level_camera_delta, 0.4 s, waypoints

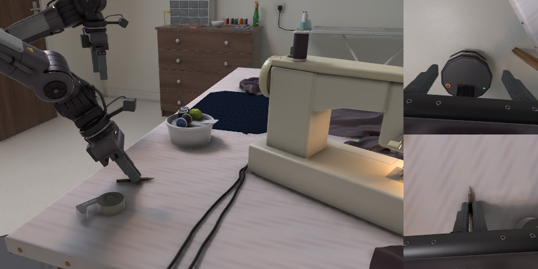R -151 377 704, 49 87 9, 18 0 -98, 6. L -316 226 1095, 0 100 0, 42 0 -91, 110. Camera 393, 0 37 93, 100 0 0

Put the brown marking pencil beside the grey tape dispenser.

R500500500500501500519 L500500500500500500500
